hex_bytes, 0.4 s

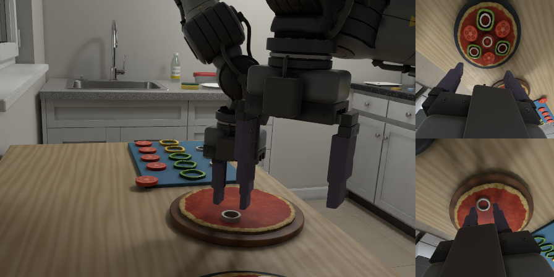R 53 263 677, 0 100 -1, -92 0 40, 37. L 94 146 430, 0 100 0, -83 0 56, 94. Base. Camera 1180, 1 23 97, 100 -4 0

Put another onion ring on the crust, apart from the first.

44D9D57607FA80B6F88FA800800800800800800000800800800
